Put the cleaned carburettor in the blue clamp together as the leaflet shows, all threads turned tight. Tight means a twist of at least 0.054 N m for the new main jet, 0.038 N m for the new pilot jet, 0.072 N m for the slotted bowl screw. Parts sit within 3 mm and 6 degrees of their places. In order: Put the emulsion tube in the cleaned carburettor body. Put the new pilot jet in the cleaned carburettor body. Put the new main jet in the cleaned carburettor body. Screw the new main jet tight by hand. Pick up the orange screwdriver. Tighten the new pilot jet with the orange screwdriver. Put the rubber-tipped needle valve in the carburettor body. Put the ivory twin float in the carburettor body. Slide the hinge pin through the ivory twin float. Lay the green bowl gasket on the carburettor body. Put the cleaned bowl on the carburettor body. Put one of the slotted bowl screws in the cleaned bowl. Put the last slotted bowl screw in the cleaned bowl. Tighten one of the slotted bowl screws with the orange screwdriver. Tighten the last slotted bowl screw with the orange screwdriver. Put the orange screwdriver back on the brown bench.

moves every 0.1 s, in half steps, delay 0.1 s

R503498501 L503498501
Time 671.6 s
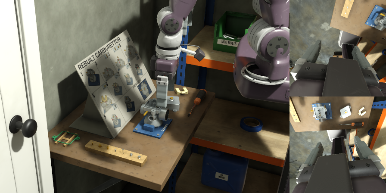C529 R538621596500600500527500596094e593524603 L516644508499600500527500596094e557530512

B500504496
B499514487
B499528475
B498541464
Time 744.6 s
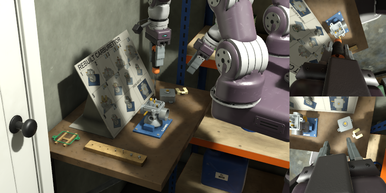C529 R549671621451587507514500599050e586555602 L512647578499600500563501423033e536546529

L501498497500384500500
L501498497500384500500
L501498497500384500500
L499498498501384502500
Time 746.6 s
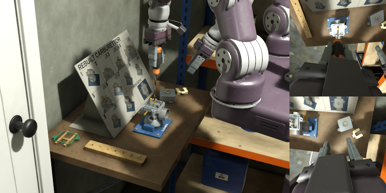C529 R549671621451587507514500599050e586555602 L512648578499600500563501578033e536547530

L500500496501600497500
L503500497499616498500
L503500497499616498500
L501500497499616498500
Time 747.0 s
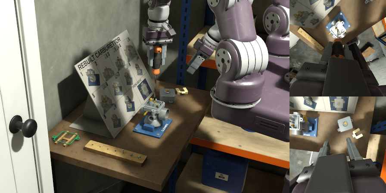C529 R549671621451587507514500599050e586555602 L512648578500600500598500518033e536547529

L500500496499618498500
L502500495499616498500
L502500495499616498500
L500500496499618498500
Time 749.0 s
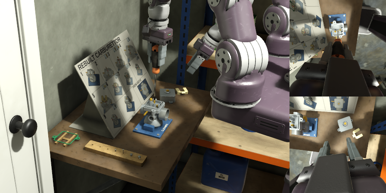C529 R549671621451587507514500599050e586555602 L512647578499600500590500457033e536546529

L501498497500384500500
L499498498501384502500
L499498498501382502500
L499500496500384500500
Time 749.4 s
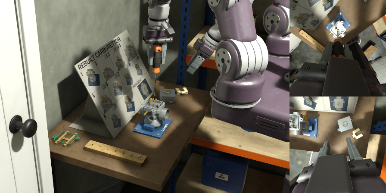C529 R549671621451587507514500599050e586555602 L512647578500600500590500544033e536546529

L499500496500392500500
L499500498501434502500
L501502497501478502500
L507500495
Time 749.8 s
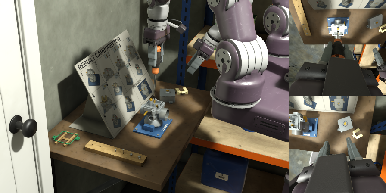C529 R549671621451587507514500599050e586555602 L512647578500600500556500583033e536547529

L508500493
L506500493
hold
L501500497499510496500
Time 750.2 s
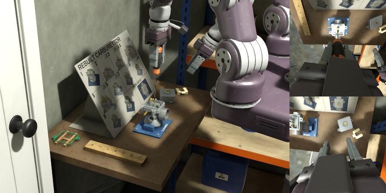C529 R549671621451587507514500599050e586555602 L513648578498600500556501583033e537546529

L497502499499520496500
hold
hold
L501500497500502500500
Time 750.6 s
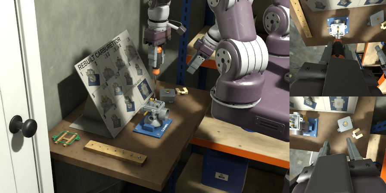C529 R549671621451587507514500599050e586555602 L512648578500600500563500578033e536547529

hold
L501500497502508499500
L500500496501550497500
L501500497501594497500
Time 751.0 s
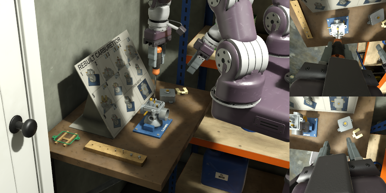C529 R549671621451587507514500599050e586555602 L512648578500600500575500566033e536547529

L501500497499612498500
L503500497499616498500
L503500497499616498500
L503500497499616498500
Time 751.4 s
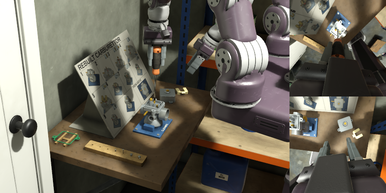C529 R549671621451587507514500599050e586555602 L512648578500600500600500495033e536547529

L502500495499616498500
L502500495499616498500
L500500496499616498500
L500500496499616498500
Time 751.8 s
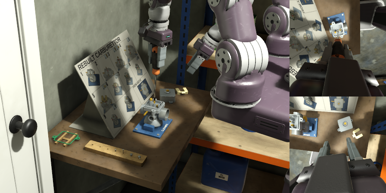C529 R549671621451587507514500599050e586555602 L512648578499600500549501413033e536547529

L500500496499616498500
L500500496499616498500
L500498496499618498500
L500498496499608498500
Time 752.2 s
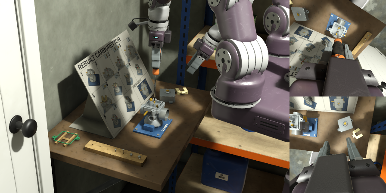C529 R549671621451587507514500599050e586555602 L512648578500600501462500407033e536547529

L501494497
L501490497498494501500
L503490497500440500500
L501494497501400502500
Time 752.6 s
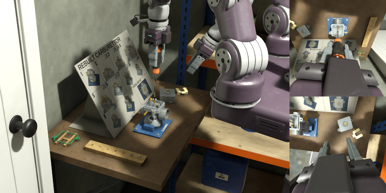C529 R549671621451587507514500599050e586555602 L512647578500600500451500413033e536546529

L499498498501388502500
L501498497501384502500
L501498497500384500500
L501498497500384500500
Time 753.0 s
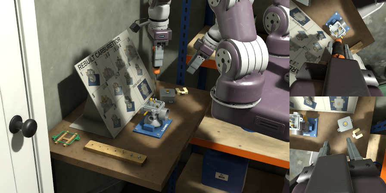C529 R549671621451587507514500599050e586555602 L513647578500600500534500406033e536546529

L501498497501384502500
L501498497501384502500
L499498498500384500500
L499498498500384500500
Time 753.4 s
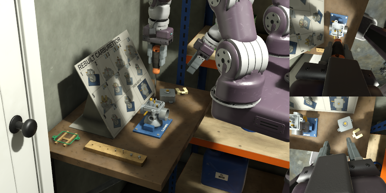C529 R549671621451587507514500599050e586555602 L512647578500600500598500479033e536546529

L501498497500384500500
L501498497501384502500
L499498498501382502500
L499500496500392500500
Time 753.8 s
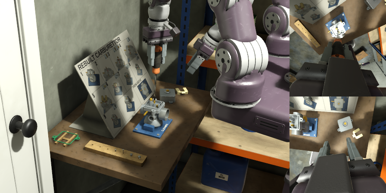C529 R549671621451587507514500599050e586555602 L512647578500600500584500554033e536546529

L499500496500434500500
L501500497500478500500
L505500496
L507500495
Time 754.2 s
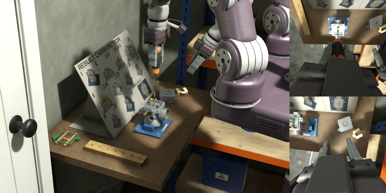C529 R549671621451587507514500599050e586555602 L512647578500600500555500583033e536547529

L506498493
L504500494
L501500497499510498500
L497502499499520498500
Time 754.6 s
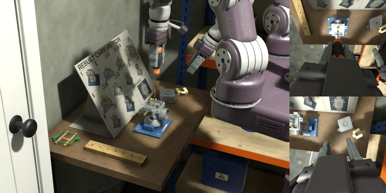C529 R549671621451587507514500599050e586555602 L513648578499600500558501581033e537546529

L497502499499514498500
hold
hold
L500500496502550499500
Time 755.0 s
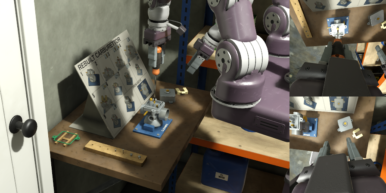C529 R549671621451587507514500599050e586555602 L512648578500600500563500578033e536547530

L501500497501600497500
L501500497499616498500
L503500497500616500500
L503500497500616500500
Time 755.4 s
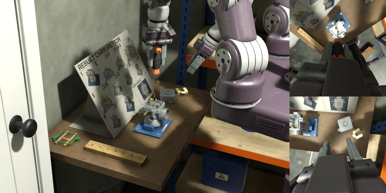C529 R548671621451587507514500599050e586555602 L512648578500600500598500517033e536547529

L501500497499616498500
L500500496499618498500
L500500496499618498500
L502500495499616498500
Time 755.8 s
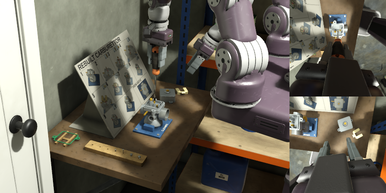C529 R549671621451587507514500599050e586555602 L512648578500600500575500434033e536547529

L502500495499616498500
L500500496499616498500
L500500496499616498500
L500498496499618498500
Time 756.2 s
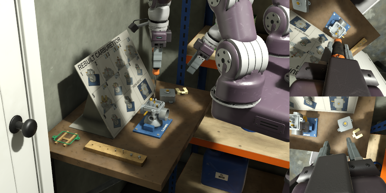C529 R549671621451587507514500599050e586555602 L512648578500600500484500401033e536547529

L501498497499606498500
L501494497500556500500
L502490495500496500500
L501490497500440500500
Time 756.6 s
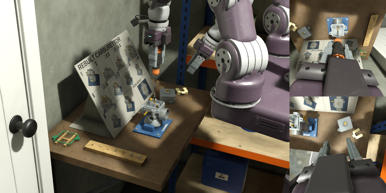C529 R549671621451587507514500599050e586555602 L512647578500600500445500416033e536546529

L501494497500402500500
L501498497501386502500
L499498498501384502500
L501498497500384500500
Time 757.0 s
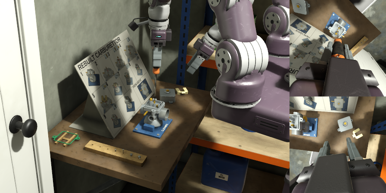C529 R549671621451587507514500599050e586555602 L512647578500600500523500403033e536546529

L501498497500384500500
L501498497499384503500
L501498497499384503500
L499498498501384502500
